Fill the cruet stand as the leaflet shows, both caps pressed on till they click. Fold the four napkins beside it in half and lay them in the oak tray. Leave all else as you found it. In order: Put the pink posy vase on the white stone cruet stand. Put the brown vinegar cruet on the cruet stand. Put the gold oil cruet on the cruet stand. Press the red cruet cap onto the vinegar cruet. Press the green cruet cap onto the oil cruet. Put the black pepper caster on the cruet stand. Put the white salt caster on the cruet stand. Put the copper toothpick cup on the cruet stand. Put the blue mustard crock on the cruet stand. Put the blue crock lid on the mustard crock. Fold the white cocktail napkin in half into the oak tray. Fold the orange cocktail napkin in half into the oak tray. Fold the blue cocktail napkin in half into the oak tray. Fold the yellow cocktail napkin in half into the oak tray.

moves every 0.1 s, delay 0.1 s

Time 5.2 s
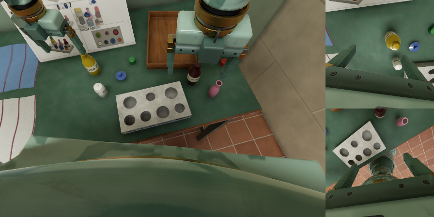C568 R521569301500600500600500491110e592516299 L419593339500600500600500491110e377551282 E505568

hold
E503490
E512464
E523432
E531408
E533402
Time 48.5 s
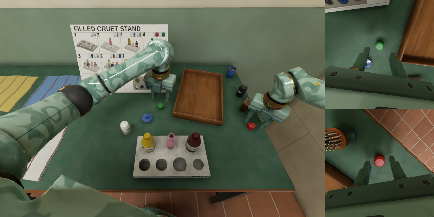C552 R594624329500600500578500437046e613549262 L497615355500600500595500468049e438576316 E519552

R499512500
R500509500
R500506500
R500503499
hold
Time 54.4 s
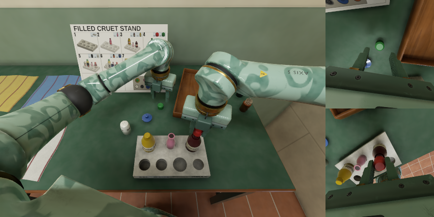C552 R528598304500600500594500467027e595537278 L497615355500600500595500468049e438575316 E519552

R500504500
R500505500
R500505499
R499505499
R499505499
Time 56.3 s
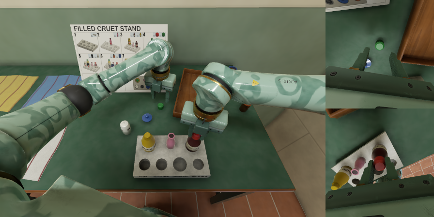C552 R528603304500600500594500467027e594540279 L497615355500600500595500468049e438575317 E519552

R501506500
R500507500
R500508500
hold
R501509500
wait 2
R501508500
R501506500
R500504500
R500502500
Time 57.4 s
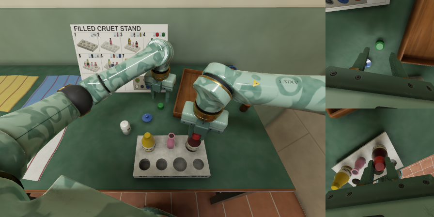C552 R528603304500600500594500467027e594540279 L497615355500600500595500468049e438575317 E519552

R501500500
R501498500
R500497500
R500495500
hold
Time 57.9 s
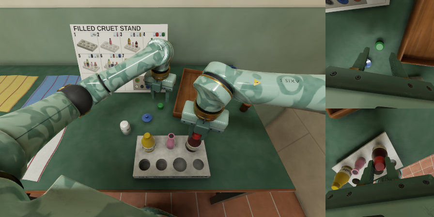C552 R528602304500600500594500467027e594539278 L497615355500600500595500468049e438575316 E519552

R500498499
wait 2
R500500499
R500501499
R500501500
R500501500
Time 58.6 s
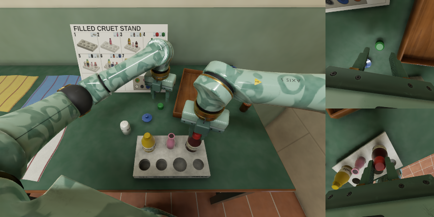C552 R528602304500600500594500467027e595539278 L497615355500600500595500468049e438575316 E519552

R499501499
R499501499
hold
R500500500
hold
hold
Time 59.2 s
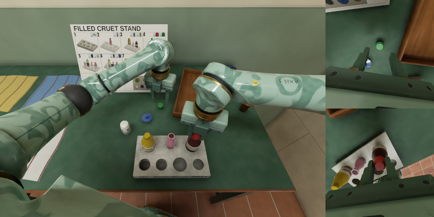C552 R528603304500600500594500467027e594540278 L497615355500600500595500468049e438575316 E519552

R500500500500500500523
hold
R500500499
hold
hold
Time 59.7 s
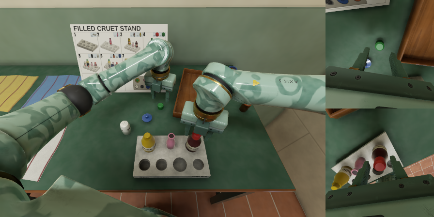C552 R528603304500600500594500467050e594540278 L497615355500600500595500468049e438575316 E519552

hold
R500493500
R500486500
R501478499
R505474499500500500503
R516479500
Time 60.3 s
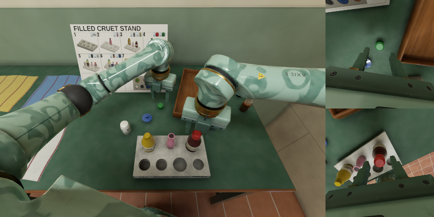C552 R528597304500600500594500467050e595536278 L497615355500600500595500468049e438575316 E519552

R527486499500500500505e522494486
R536492498
R542496498
R544496497
R542496497
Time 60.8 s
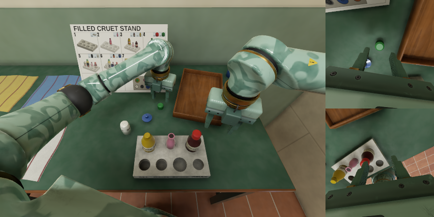C552 R544590304499600500594501467055e607531269 L497615355500600500595500468049e438575316 E519552

R533497498
R523498499
R511499499
hold
R500500500
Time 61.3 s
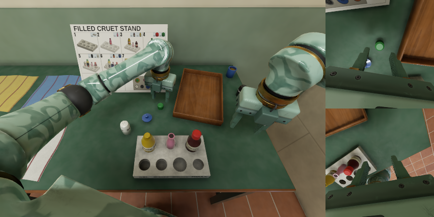C552 R560589303499600500595501467055e617530259 L497615355500600500595500468049e438575316 E519552

hold
hold
hold
L500504500
L500508501500500500497
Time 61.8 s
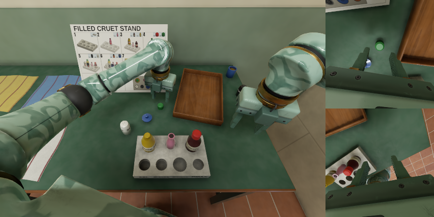C552 R560589303499600500594501467055e617529259 L497616355500600500595500468049e438576316 E519552

L500513501e504510493
L500517501
L499517500
L499515500501500500496
L500514500
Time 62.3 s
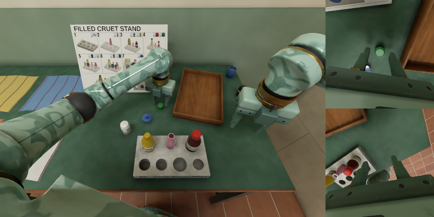C552 R560589303499600500594501467055e617530259 L497625355500600500595500468042e440581313 E519552

L500513499
L500509499
L500506500
hold
hold
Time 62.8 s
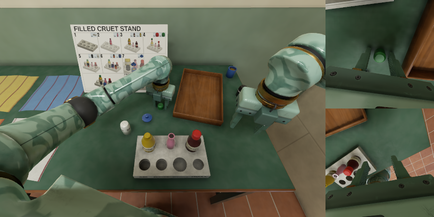C552 R560589303499600500594501467055e617530260 L497630356500600500595500468042e440583312 E519552

hold
L499500499500500500497
L499501499500500500496
hold
L500500499
L500500499
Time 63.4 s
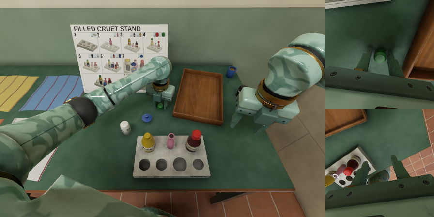C552 R560589303499600500594501467055e617530260 L497630355500600500595500468038e440583312 E519552

L500501500
L500500500500500500497
hold
hold
hold
L500500500500500500465
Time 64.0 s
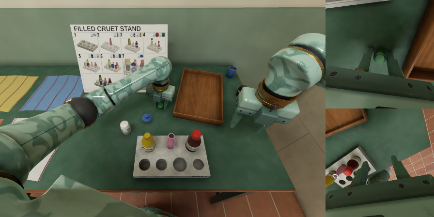C552 R560589303499600500594501467055e617530260 L497630355500600500595500468035e440583311 E519552

hold
hold
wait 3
L499492498
L499483497
L499474496
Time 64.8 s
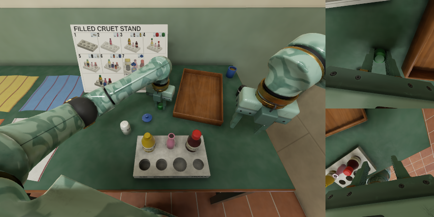C552 R560589303499600500594501467055e617530259 L497629355500600500595500468026e440583312 E519552

L498468492
L497466485
L495468476
L493471469
L493472465
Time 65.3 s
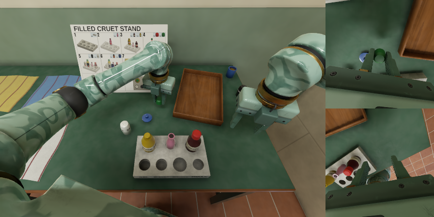C552 R560589303499600500594501467055e617530259 L495611347500600501595500468026e430573317 E519552

L493473465e483480507
L493473464e485479506
L494476464e487479506
L493480464e489481505
L493488463
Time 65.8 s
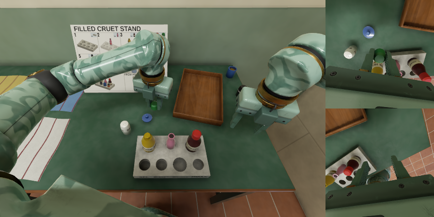C552 R560589303499600500594501467055e617530260 L492598329500600501595500468026e424564320 E519552

L493494463
L493497463
L493499463e496497500
L495502471e499503499
L497505481
